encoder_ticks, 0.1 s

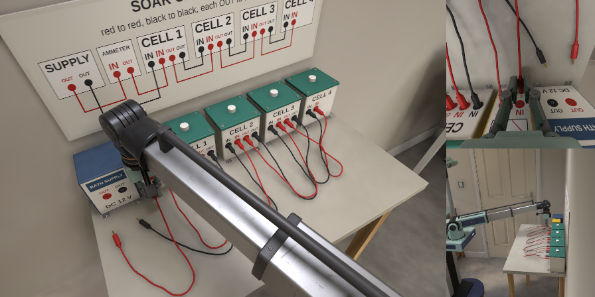R joints -20 96 216 222 0 -96 20, 889 304 73, 0 1 -100, 1 100 1, 11. Torso joints 565. Base. Camera 441 306 629, 64 -29 -72, -47 -88 -6
1822,3142,216,222,2052,955,2278,11,565,0,0,2048

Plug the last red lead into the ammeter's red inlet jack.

1827,3140,221,227,2045,955,2268,0,565,0,0,2048
